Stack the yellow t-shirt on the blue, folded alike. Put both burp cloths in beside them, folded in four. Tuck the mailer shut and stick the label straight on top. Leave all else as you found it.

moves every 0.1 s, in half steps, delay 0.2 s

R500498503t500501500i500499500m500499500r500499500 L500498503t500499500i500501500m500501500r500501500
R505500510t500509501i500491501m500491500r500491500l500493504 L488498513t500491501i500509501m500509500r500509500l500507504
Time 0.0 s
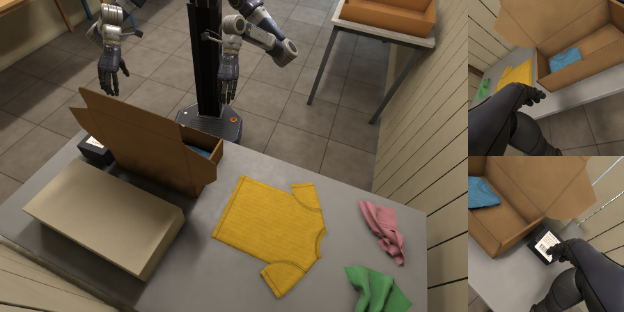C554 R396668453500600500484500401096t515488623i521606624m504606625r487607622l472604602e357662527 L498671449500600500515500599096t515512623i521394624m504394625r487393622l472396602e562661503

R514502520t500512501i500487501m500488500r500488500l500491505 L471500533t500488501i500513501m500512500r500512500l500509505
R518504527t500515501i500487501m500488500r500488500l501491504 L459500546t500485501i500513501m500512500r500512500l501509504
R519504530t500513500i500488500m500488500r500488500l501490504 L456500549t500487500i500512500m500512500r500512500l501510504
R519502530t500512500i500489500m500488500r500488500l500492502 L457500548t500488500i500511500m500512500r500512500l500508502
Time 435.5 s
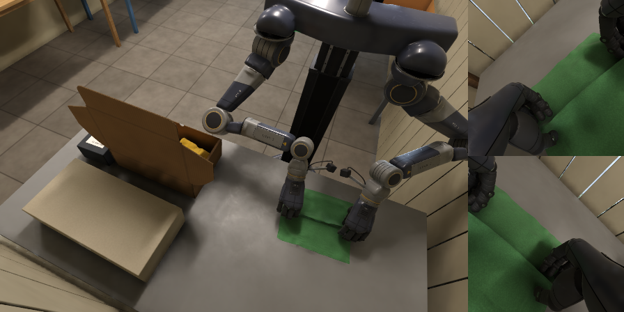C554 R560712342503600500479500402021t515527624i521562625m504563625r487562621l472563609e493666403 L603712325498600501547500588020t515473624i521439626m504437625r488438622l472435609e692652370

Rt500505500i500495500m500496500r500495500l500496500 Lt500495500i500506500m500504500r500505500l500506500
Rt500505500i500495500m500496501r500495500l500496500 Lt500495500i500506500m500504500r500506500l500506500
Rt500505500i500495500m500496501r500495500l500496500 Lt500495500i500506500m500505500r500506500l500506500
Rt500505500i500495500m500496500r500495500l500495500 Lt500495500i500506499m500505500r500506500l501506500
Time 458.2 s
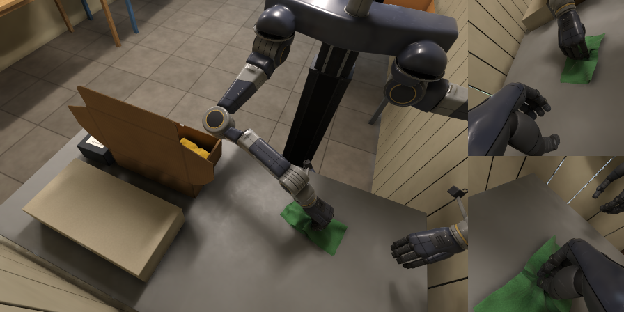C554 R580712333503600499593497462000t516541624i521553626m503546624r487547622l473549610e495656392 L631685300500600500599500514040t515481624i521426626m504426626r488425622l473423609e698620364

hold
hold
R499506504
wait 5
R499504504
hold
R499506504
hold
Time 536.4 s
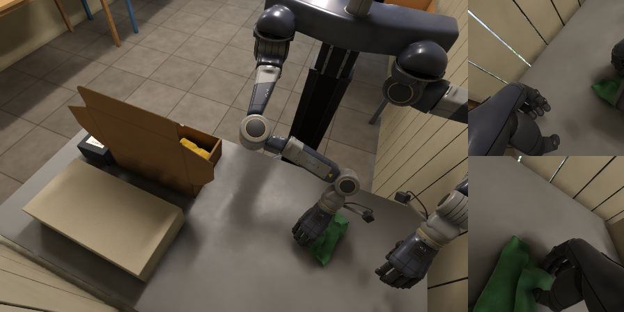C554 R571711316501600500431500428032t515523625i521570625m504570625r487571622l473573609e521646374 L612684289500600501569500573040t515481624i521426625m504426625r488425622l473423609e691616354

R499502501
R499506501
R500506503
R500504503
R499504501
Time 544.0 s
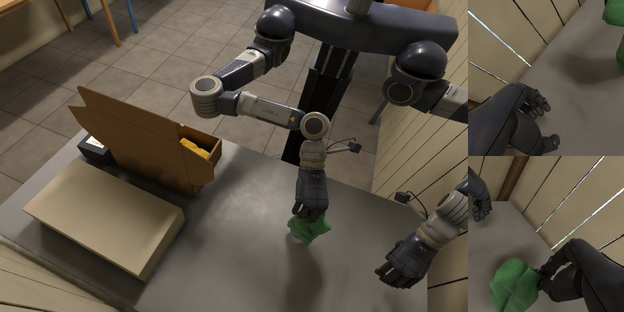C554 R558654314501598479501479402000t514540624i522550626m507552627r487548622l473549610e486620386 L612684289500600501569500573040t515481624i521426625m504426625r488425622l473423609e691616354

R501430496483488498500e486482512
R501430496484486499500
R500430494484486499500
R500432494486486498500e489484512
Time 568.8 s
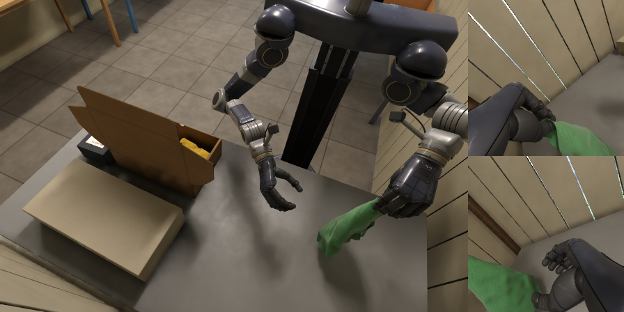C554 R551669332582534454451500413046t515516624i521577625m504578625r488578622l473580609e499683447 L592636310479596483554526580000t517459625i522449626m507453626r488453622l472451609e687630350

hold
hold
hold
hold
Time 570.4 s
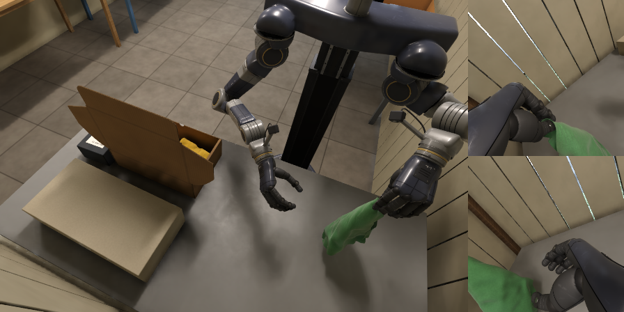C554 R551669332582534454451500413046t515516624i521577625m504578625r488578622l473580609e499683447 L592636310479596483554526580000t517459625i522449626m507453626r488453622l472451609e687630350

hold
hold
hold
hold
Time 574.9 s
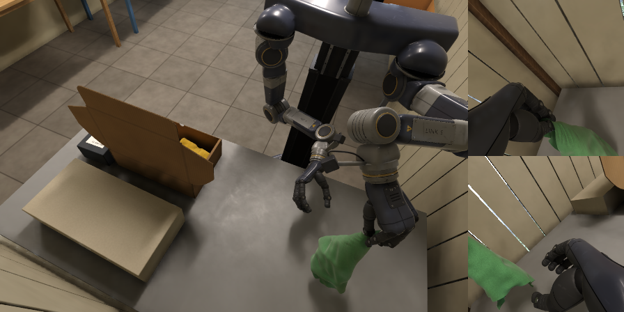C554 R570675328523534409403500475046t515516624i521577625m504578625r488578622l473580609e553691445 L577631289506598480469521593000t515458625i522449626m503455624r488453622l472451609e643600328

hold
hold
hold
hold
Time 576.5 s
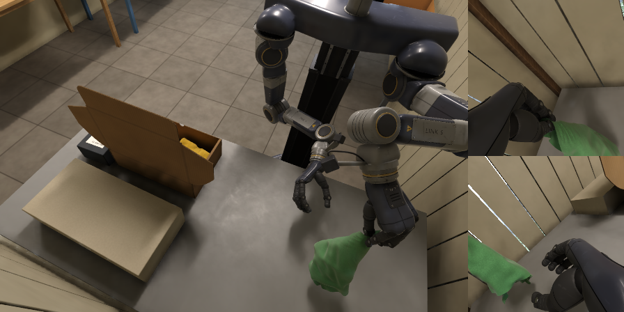C554 R570675328523534409403500475046t515516624i521577625m504578625r488578622l473580609e553691445 L577631289506598480469521593000t515458625i522449626m503455624r488453622l472451609e643600328

hold
hold
hold
hold
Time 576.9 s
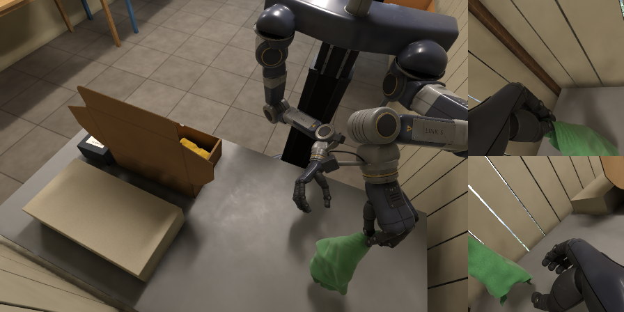C554 R570675328523534409403500475046t515516624i521577625m504578625r488578622l473580609e553691445 L577631289506598480469521593000t515458625i522449626m503455624r488453622l472451609e643600328

hold
hold
hold
hold
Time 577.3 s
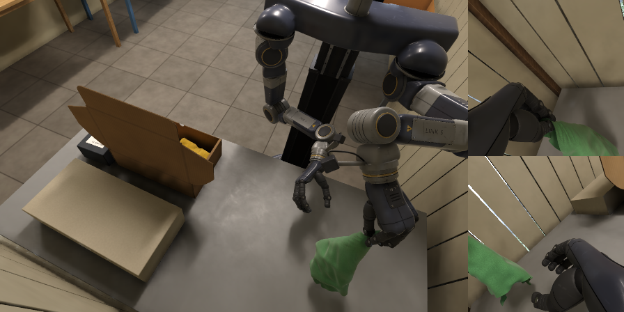C554 R570675328523534409403500475046t515516624i521577625m504578625r488578622l473580609e553691445 L577631289506598480469521593000t515458625i522449626m503455624r488453622l472451609e643600328

hold
hold
R488496505500488500500t500503500i500497500m500497500r500497500l500497500 L500498500501510499500
R476492506500476500500t500504500i500498500m500499500r500495500l500495500 L500498497503520500500
R472488507500472500500t501516497i500492499m500496499 L500498497503524500500
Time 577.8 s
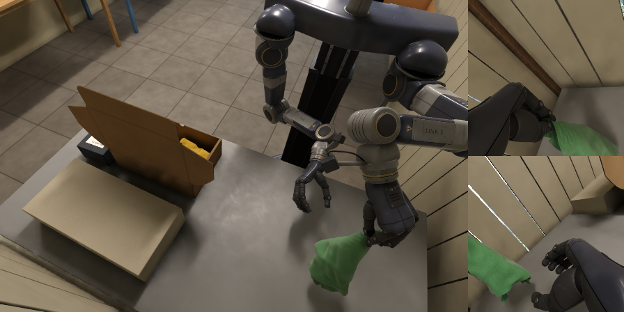C554 R569675329527535410404500472045t515517624i521577625m504577625r488577622l473579609e551692446 L577631289506598480472521594000t515458625i522449626m503455624r488453622l472451609e644600328

R474488509501472501500t500503500i500498500m500499500 L501498499503524500500
R475488507501472501500t501512498i500492499m500495499 L503498497503524500500
R475488507501472501500t499494501i500501500m500498500 L503498497503524500500
R475490507500470500500 L503498497503524500500e529506507
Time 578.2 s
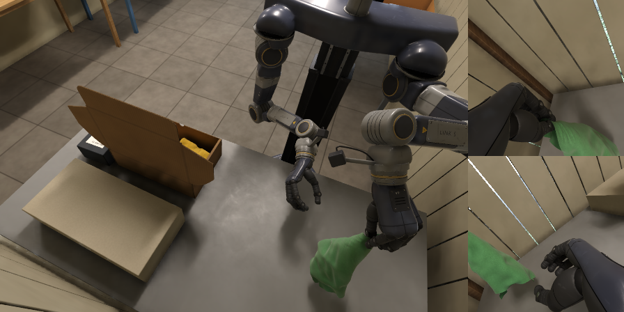C554 R563673330547536419414500449027t516529623i521569625m504572625r488573622l473575609e534693447 L578631287502598482492518598000t515458625i522450626m503454624r488453622l472451609e650602329

R475490507500470500500t499493501 L500498497501524501500
R475488507501472501500 L500498497501524501500
R475490507501472501500 L503500497503524500500
R475490507500472500500e432482501 L503498497503524500500
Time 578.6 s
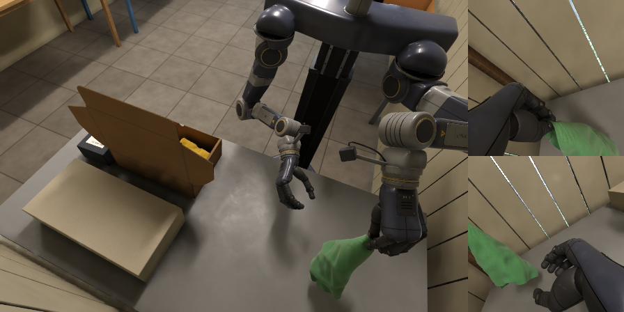C554 R558671331563537432427500432035t515522624i521572625m504572625r488573622l473575609e521692448 L578631286499599484511516598000t515458625i522450626m503454624r488453622l472451609e656604331

R476490506500472500500 L501498496503524500500
R478490507500472500500 L501500496503524500500
R478490507501472501500 L501498496501522501500
R479490505502472507500 L500498497503524500500e514508505
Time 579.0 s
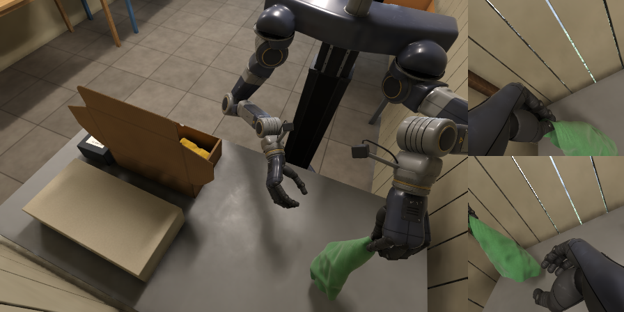C554 R554669333575537445441499419035t515522624i521572625m504572625r488573622l473575609e503685447 L578631285497599486526514595000t515458625i522450626m503454624r488453622l472451609e661608332

R483490507504474514500 L503498497501526499500
R486490506505476518500 L503498497501526499500
R486490506502478518500 L503500497501524499500
R486492506502478518500 L503500497503524497500
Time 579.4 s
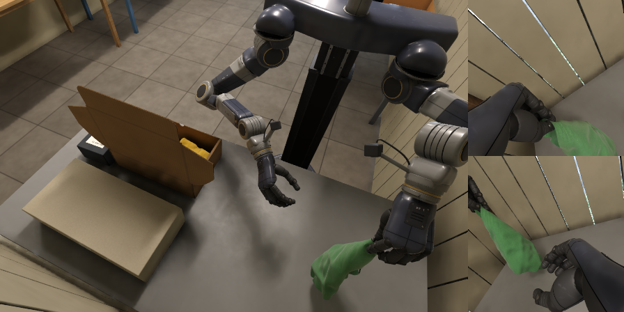C554 R549667334580548464461496408035t515522624i521572625m504572625r488573622l473575609e479667442 L578631284495599489546512588000t515458625i522450626m503454625r488453622l472451609e664610333

R486492506505476518500 L501500499504526498500
R486492506505476518500 L500500497503526500500
R485492505502478518500 L501500496501526499500
R488490505502476518500 L503498497501524499500
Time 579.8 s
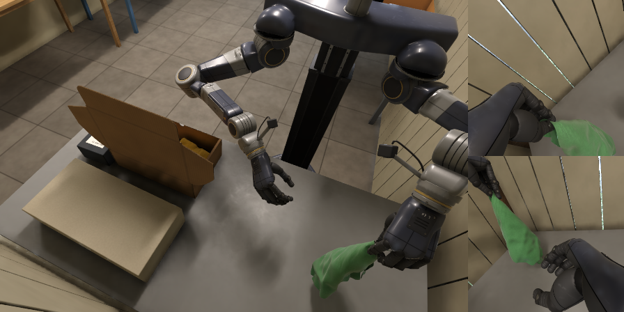C554 R546666336578558478476495403035t515522624i521572625m504572625r488573622l473575609e466645436 L578632283494599492561510579000t515458625i522450626m503454625r488453622l472451609e665614333

R488490505504476520500 L503498497501524499500
R488490505504476520500 L501500499501526499500e494504497
R488492508502476518500 L500500497503526497500
R488492508504476517500 L501500496503526497500
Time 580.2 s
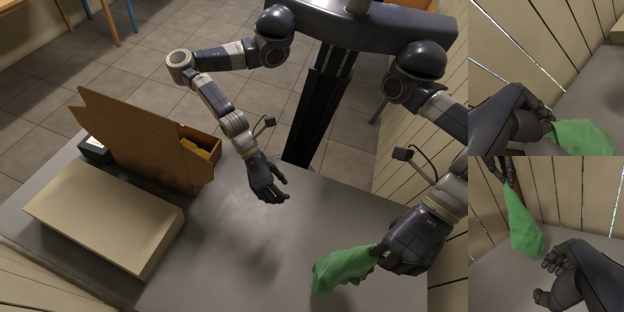C554 R542664337570571495497495400035t515522624i521572625m504572625r488573622l473575609e463631432 L578632282495600494577508564000t515458625i522450626m503454625r488453622l472451609e665616333

R489492506504476517500 L503500497501526499500
R489492506502476518500 L503500497501524499500
R489494506501478520500 L501498499503524500500
R490502505497480519500e503484479 L501500499501526499500
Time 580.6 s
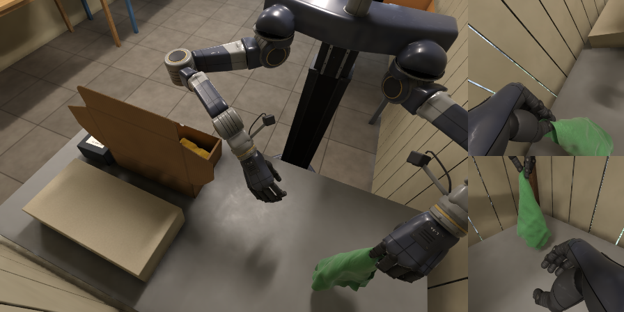C554 R539663338559580508516498401035t515522624i521572625m504572625r488573622l473575609e463629428 L579632280495600497588506548000t515458624i522450626m503453625r488453622l472451609e662617332

R493512502492480517500 L500504500500528497500
R493516502491480519500 L499504499500528497500
R493516502490480518500 L499504499501526499500
R494518500490480518500 L500504500501526499500
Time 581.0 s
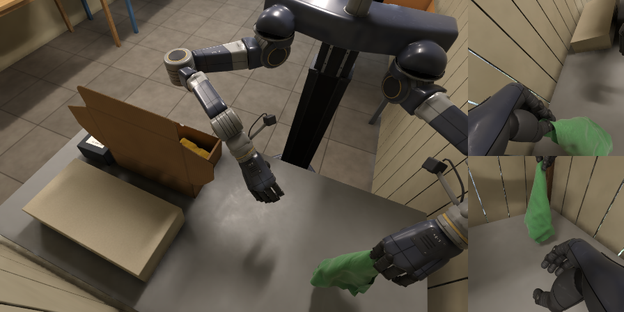C554 R537666339547587512530497405035t515522624i521572625m504572625r488573622l473575609e464627424 L579633280496600498595504531000t515458624i522450626m503453625r488453622l472451609e658618330

R496518502490480518500 L499502501499526499500
R495518503490480518500e502504491 L500502500499526499500e477490493
R495518503490480518500e504496487 L500504500500528497500
R495516503490480518500 L500504500500528497500
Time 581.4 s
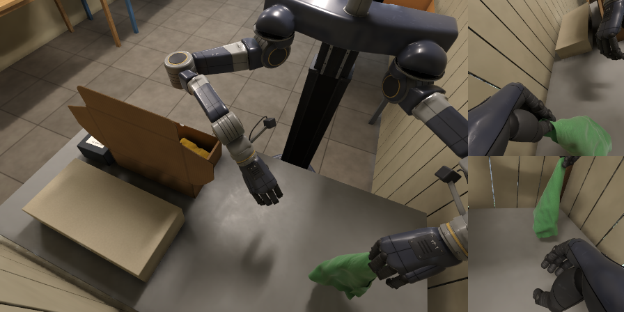C554 R535670339533594511545495411035t515522624i521572625m504572625r488573622l473575609e464628422 L578634279497600499599503511000t515457624i522450626m503453625r488453622l472451609e654618328

R494516500490480518500 L497502500501526499500
R493518502490480518500 L499502499501526499500
R495518503490480518500 L500502500499528499500
R495518503491480516500 L499504501499528499500
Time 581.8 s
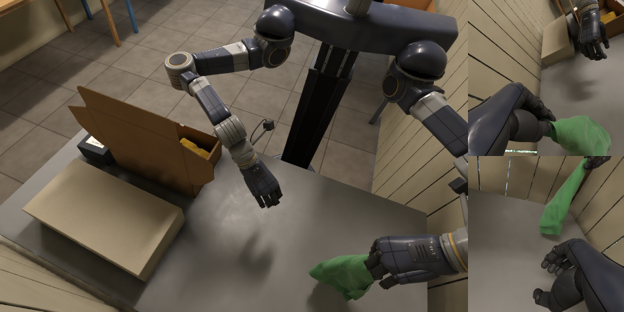C554 R533674338519598508559495419035t515522624i521572625m504572625r488573622l473575609e465628420 L578635279498600500599502490000t514457624i522450626m503453625r488453622l472451609e647616327

R495518503491480516500 L499504501500526497500
R495518503490480518500 L500504500500526497500
R495516503490482518500 L500502500500524497500
R497510503493490510500 L500500503500516500500
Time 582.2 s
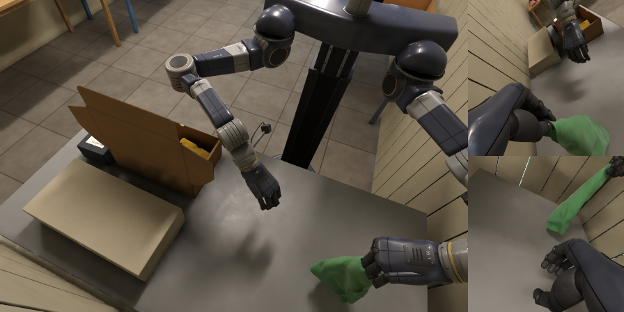C554 R531679338503600501573499431035t515522624i521572625m504572625r488573622l473575609e465628419 L578636278500600500594500467000t514457624i522450625m502453625r488453622l472451609e640614326

hold
hold
R501498501500500500500
Re500492497
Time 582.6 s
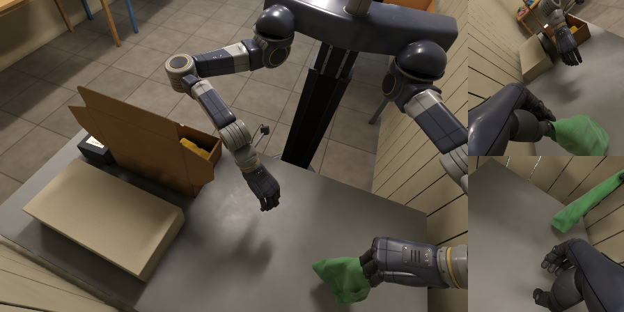C554 R530680338500600499574499433035t515522624i521572625m504572625r488573622l473575609e466628418 L578636278500600500593500463000t514457624i522450625m502452625r488453622l472451609e637612326

hold
hold
hold
hold
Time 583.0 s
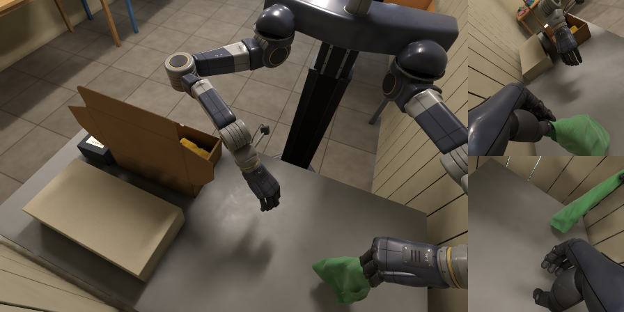C554 R530680338500600499575499433035t515522624i521572625m504572625r488573622l473575609e465627418 L578636278500600500593500463000t514457624i522450625m502452625r488453622l472451609e637612326

L503500503
R503500503
hold
hold
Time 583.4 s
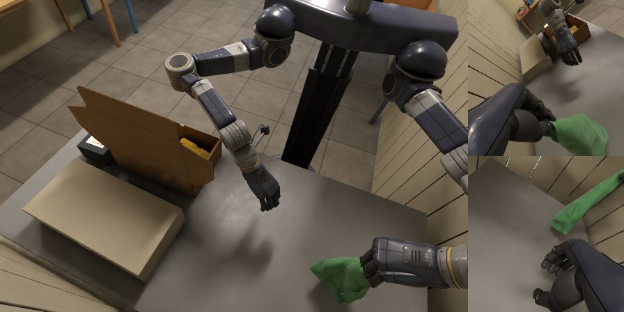C554 R531680338500600500575500433035t515522624i521572625m504572625r488573622l473575609e466627418 L578636278500600500593500463000t514457624i522450625m502452625r488453622l472451609e637612326

hold
hold
hold
hold
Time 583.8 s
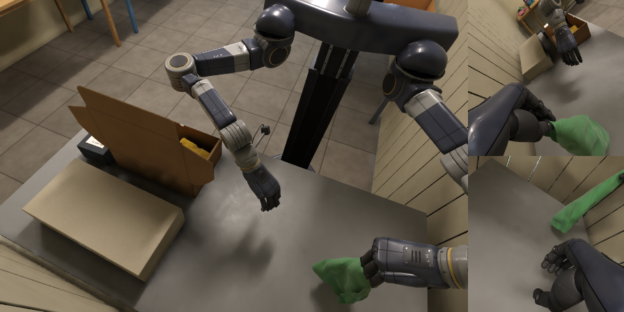C554 R531680338500600500575500433035t515522624i521572625m504572625r488573622l473575609e466627418 L578636278500600500593500463000t514457624i522450625m502452625r488453622l472451609e637612326

hold
hold
hold
hold
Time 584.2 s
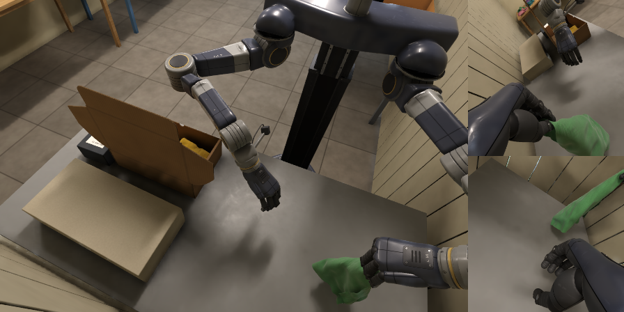C554 R531680338500600500575500433035t515522624i521572625m504572625r488573622l473575609e466627418 L578636278500600500593500463000t514457624i522450625m502452625r488453622l472451609e637612326

hold
hold
hold
hold
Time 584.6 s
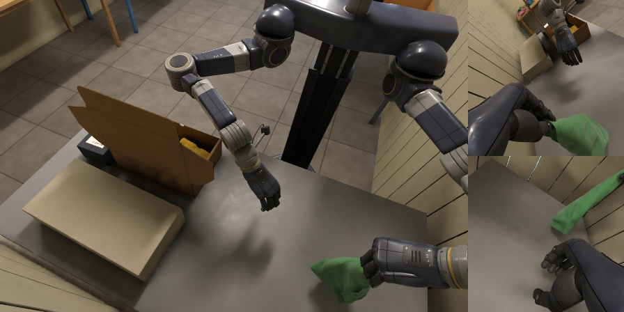C554 R531680338500600500575500433035t515522624i521572625m504572625r488573622l473575609e466627418 L578636278500600500593500463000t514457624i522450625m502452625r488453622l472451609e637612326

hold
L506516514497500500500
L511532523
L514536526496500502500
L513534528495500503500e544538507
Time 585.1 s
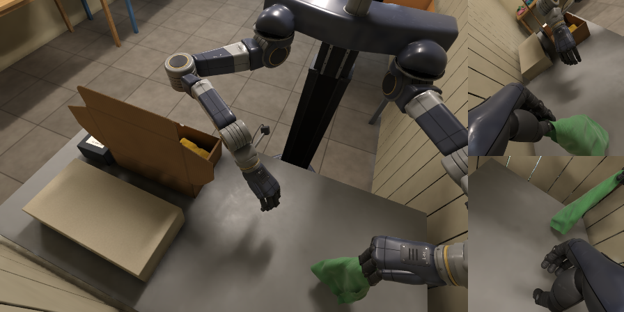C554 R531680338500600500575499433035t515522624i521572625m504572625r488573622l473575609e466627418 L579640280500600499593500463000t514457624i522450625m502452625r488453622l472451609e642617326

L513536528496500502500e542534510
L512538529496500502500e536536511
L513538533492498503500e546542517
L518542540489498503500
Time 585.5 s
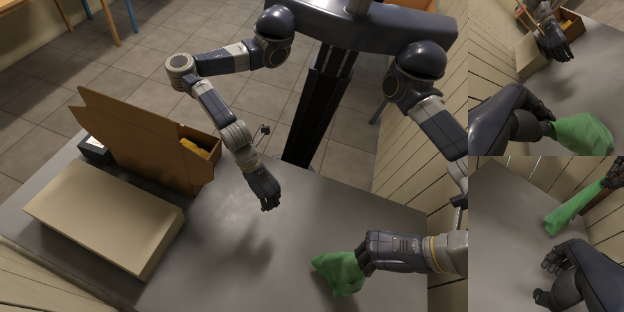C554 R531680338500600500575499433035t515522624i521572625m504572625r488573622l473575609e466627418 L581648286499600495593499463000t514457624i522450625m502452625r488453622l472451609e652625328

L521544543488498505500
L518544543489496506500
L518544543488496505500
L518544543488498505500
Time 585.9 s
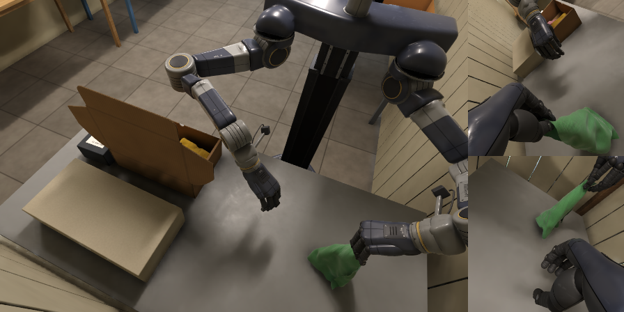C554 R531680338500600500575499433035t515522624i521572625m504572625r488573622l473575609e466627418 L586659295495599485594500466000t514457624i522450626m502453625r488453622l472451609e664637335

L518544543488498505500
L518542540488496505500e539542546
L518538540489496503500e534538546
L516534539489496503500e527540545
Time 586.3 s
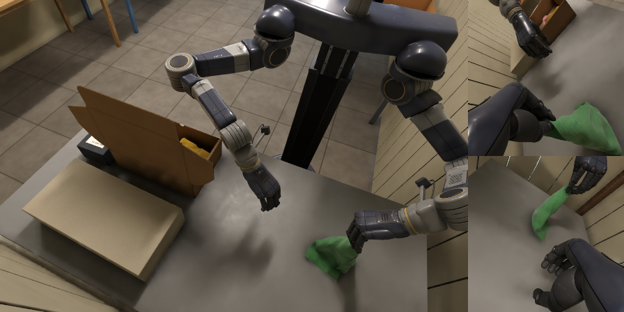C554 R531680338500600500575500433035t515522624i521572625m504572625r488573622l473575609e466627418 L589668303492597476595500468000t514457624i522450626m502453625r488453622l472451609e673648345

L515534537489496503500
L516534539489496503500
L516532539489496503500
L516532539489496503500
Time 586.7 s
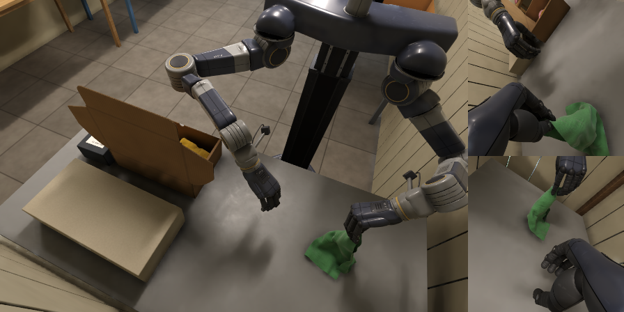C554 R531680338500600500575500433035t515522624i521572625m504572625r488573622l473575609e466627418 L592676310491594467596500471000t514457624i522450626m502453625r488453622l472451609e679658356

L516532539490496502500
L516534539490496502500
L516534539487496502500
L516532539489496503500e504532579
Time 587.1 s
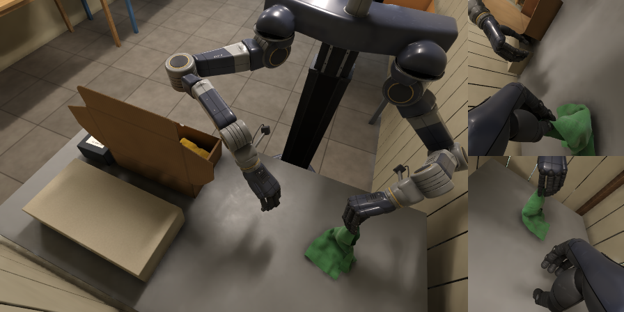C554 R531680338500600500575500433035t515522624i521572625m504572625r488573622l473575609e466627418 L596683318490591459597500474000t514457624i522450626m502453625r488453622l472451609e681667371

L516532539490496502500
L518532540492494500500
L516530542493494502500e503512581
L515528540493494502500e548460557
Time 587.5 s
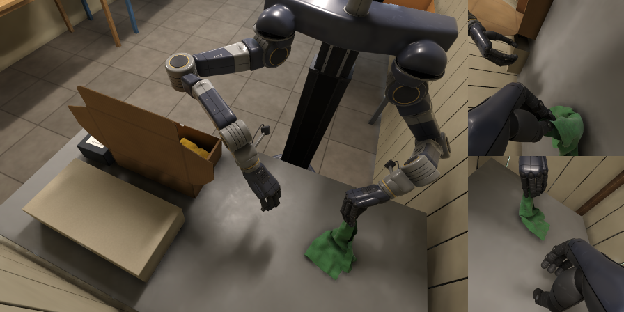C554 R531680338500600500575500433035t515522624i521572625m504572625r488573622l473575609e466627418 L600691328490586451598499479000t514457624i522450626m502453625r488453622l472451609e681674390

L516528539492494500500e594396517
L518530537493496502500e596372492
L519532539495496503500e569382489
L516530539493494502500e546404490
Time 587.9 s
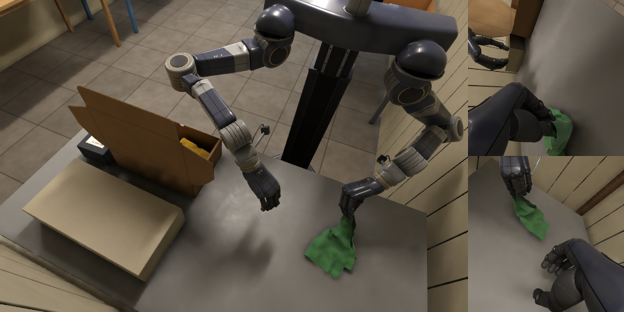C554 R531680338500600500575499433035t515522624i521572625m504572625r488573622l473575609e466627418 L603697335491584446598499482000t514457624i522450626m502453625r488453622l472451609e697657397

L509518529e524442492
Le508480494
L500498503
hold
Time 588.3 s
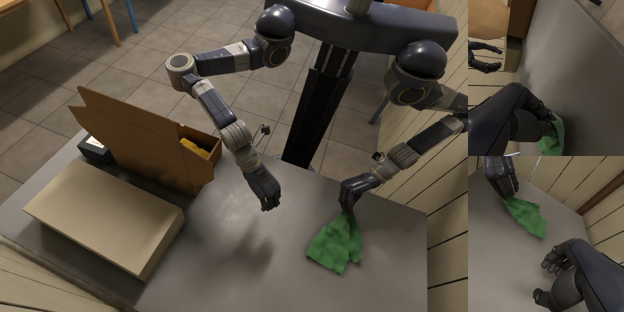C554 R531680338500600500575499433035t515522624i521572625m504572625r488573622l473575609e466627418 L605701340492582443599499485000t514457624i522450626m502453625r488453622l472451609e703643396

hold
hold
hold
hold
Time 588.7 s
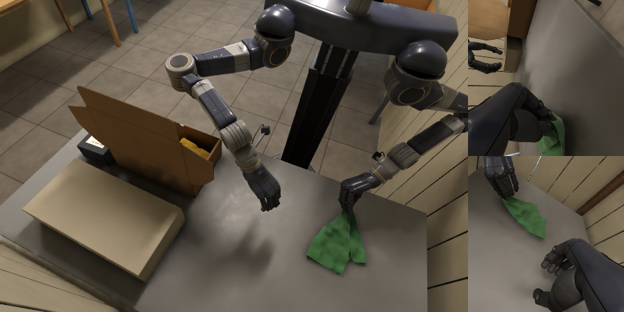C554 R531680338500600500575500433035t515522624i521572625m504572625r488573622l473575609e466627418 L605701340492582443599499485000t514457624i522450626m502453625r488453622l472451609e703643396

L499500501
hold
hold
R526502489499496499500t500498500i500501500m500501500r500501500l500501500
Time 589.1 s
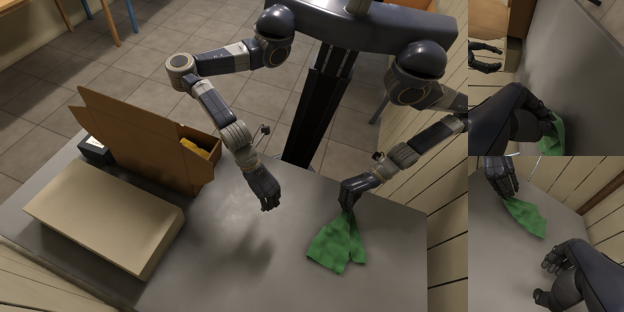C554 R531680338500600500575500433035t515522624i521572625m504572625r488573622l473575609e466627418 L605701340492582443599499485000t514457624i522450626m502453625r488453622l472451609e703643396

R554504473499494499500
R565506467499492499500e526504440
R563506468497492497500e529504443 L500498500499500501500
R562506470497492497500e530510449
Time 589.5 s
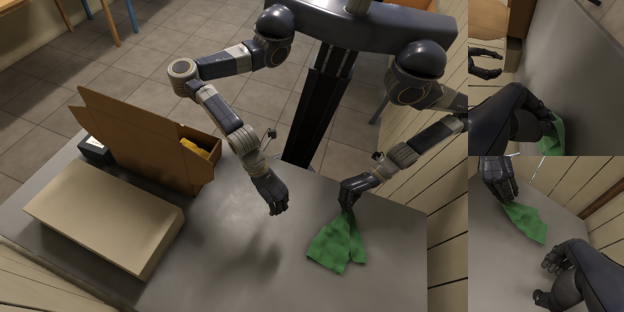C554 R542681332502600499578498437038t515520624i521573625m504573625r488574622l473576609e469628409 L605701340492582443599499485000t514457624i522450626m502453625r488453622l472451609e703643396

R561506468498492496500e534508447 L500500503
R561506468498494496500
R562506470497494497500
R562506470496492496500
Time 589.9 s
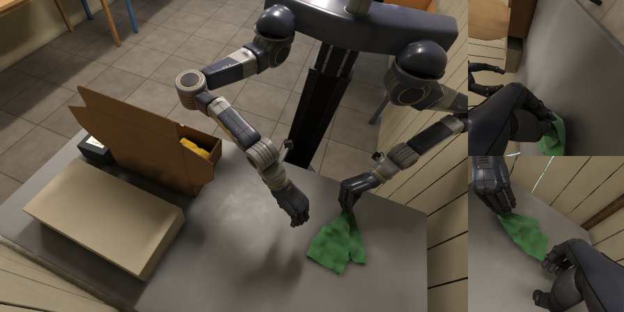C554 R554683326504600498581496441038t515520624i521573625m504573625r488574622l473576609e477630397 L605701340492582443599500485000t514457624i522450626m502453625r488453622l472451609e703643396

R561506468496492496500e543508455
R561504468497492497500
R561506471497492497500
R561512477497494497500
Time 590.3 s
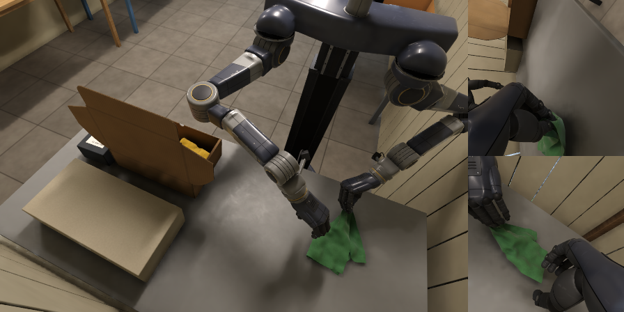C554 R570685317506600496585493447038t515520624i521573625m504573625r488574622l473576609e487632387 L605701340492582443599500485000t514457624i522450626m502453625r488453622l472451609e703643396

R561518480497494497500
R560518481498492496500e551512470
R559520483498492496500
R559520483497494497500
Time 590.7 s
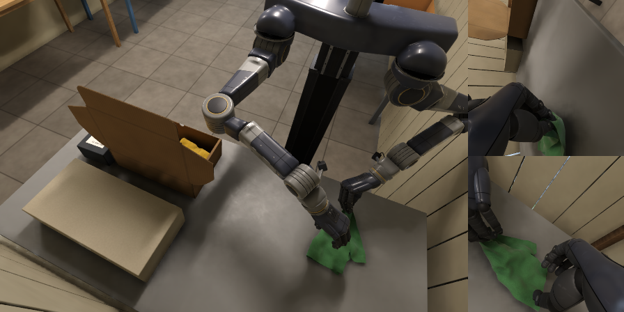C554 R582688313509600496587490451038t515520624i521573625m504573625r488574622l473576609e498635379 L605701340492582443599500485000t514457624i522450626m502453625r488453622l472451609e703643396

R561520482497494497500
R560520481497494497500
R560520481497492497500
R560518481497492497500e567508482
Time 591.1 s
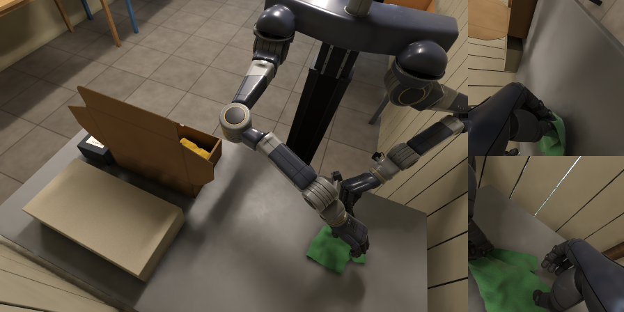C554 R596693308511599495589488456038t515520624i521573625m504573625r488574622l473576609e511639374 L605701340492582443599500485000t514457624i522450626m502453625r488453622l472451609e703643396

R556518486497494497500
R534510492
hold
R496498502500500500500
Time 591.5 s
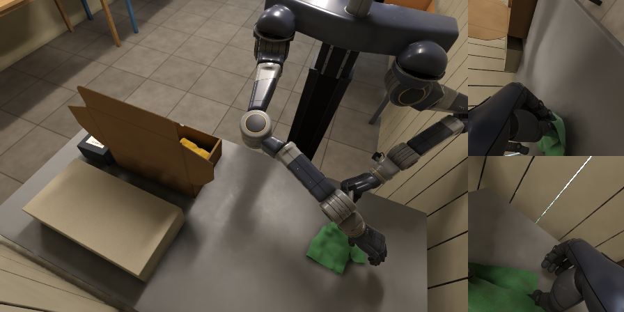C554 R607697305512599495591487460038t515520624i521573625m504573625r488574622l473576609e524641372 L605701340491582443599500485000t514457624i522450626m502453625r488453622l472451609e703643396

R497498503
hold
hold
hold
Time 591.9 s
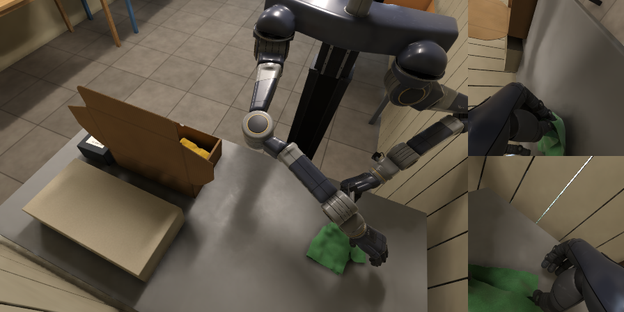C554 R607697304512599495591487460038t515520624i521573625m504573625r488574622l473576609e524641372 L605701340491582443599500485000t514457624i522450626m502453625r488453622l472451609e703643396

hold
R497496503
R496496502
hold
hold
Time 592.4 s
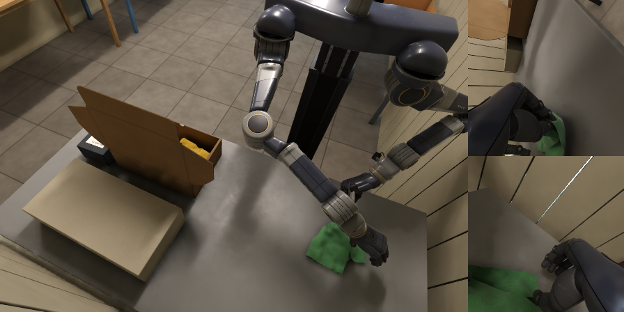C554 R607697304512599495591487460038t515520624i521573625m504573625r488574622l473576609e524641372 L605701340492582443599500485000t514457624i522450626m502453625r488453622l472451609e703643396

hold
R506510503500492503500t501502500r500497500l500497500
R513522504500484506500t501511498i500495499m500498499
R516526503502482507500t500503500i500499500m500499500
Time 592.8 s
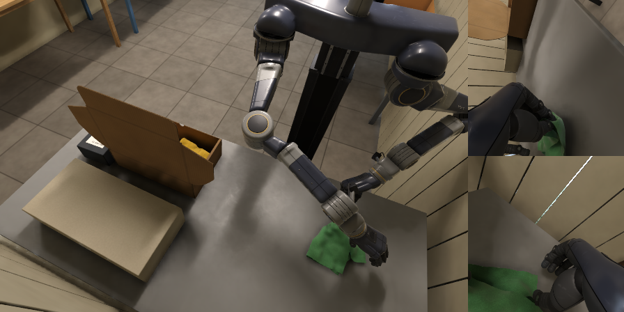C554 R607698304512599495592487463038t515520624i521573625m504573625r488573622l473575609e525641371 L605701340492582443599500485000t514457624i522450626m502453625r488453622l472451609e703643396

R514526502502482507500t501511498i500495500m500497500
R514526502502482507500t500497501i500500501m500498501
R513526504502484507500t500504500i500498500m500499500
R509522505502490504500t499494501i500501500
